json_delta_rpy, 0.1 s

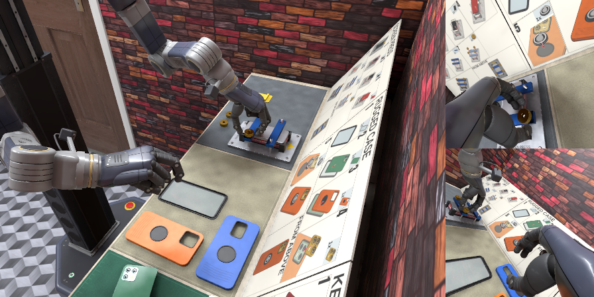R 437 -140 142, 39 35 -85, 63 57 53, 37, tips 15 20 125, 24 73 125, 6 73 125, -10 40 66, -21 39 59. L 496 171 69, 0 -1 -100, -94 -35 0, 34, tips 15 -22 124, 23 -71 125, 7 -72 125, -10 -40 66, -21 -39 59. Base. Camera 755 -508 635, -34 67 -66, 91 42 -3

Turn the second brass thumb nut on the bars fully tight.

{"left": {"rotation": {"roll": -0.1, "pitch": 0.0, "yaw": 10.6}, "grip": 0.36}}
